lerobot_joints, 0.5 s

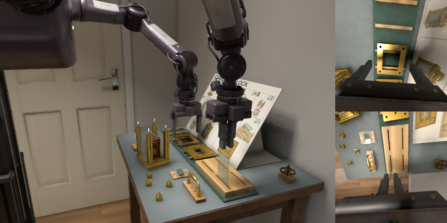R joints 102 37 -128 92 -59 8 54, 508 -223 145, 0 0 -100, 100 1 0, 12. L joints 88 14 -128 72 -52 9 62, 531 108 56, 0 0 -100, 100 1 0, 98. Torso joints 880. Base. Camera 168 -739 411, 30 91 -28, 95 -32 0
{"right_j1.pos": 102.2, "right_j2.pos": 36.7, "right_j3.pos": -127.7, "right_j4.pos": 92.3, "right_j5.pos": -59.3, "right_j6.pos": 8.5, "right_j7.pos": 54.1, "right_grip.pos": 11, "left_j1.pos": 88.1, "left_j2.pos": 13.8, "left_j3.pos": -127.9, "left_j4.pos": 71.8, "left_j5.pos": -52.3, "left_j6.pos": 9.3, "left_j7.pos": 62.2, "left_grip.pos": 89, "t1.pos": 879.8, "forward.pos": 0.0, "left.pos": 0.0, "turn_left.pos": 0.0}

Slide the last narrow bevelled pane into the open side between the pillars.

{"right_j1.pos": 101.5, "right_j2.pos": 36.3, "right_j3.pos": -127.8, "right_j4.pos": 91.9, "right_j5.pos": -58.9, "right_j6.pos": 8.0, "right_j7.pos": 54.0, "right_grip.pos": 11, "left_j1.pos": 88.2, "left_j2.pos": 14.1, "left_j3.pos": -127.9, "left_j4.pos": 72.0, "left_j5.pos": -52.3, "left_j6.pos": 9.3, "left_j7.pos": 62.2, "left_grip.pos": 89, "t1.pos": 879.8, "forward.pos": -0.1, "left.pos": -0.1, "turn_left.pos": 0.0}
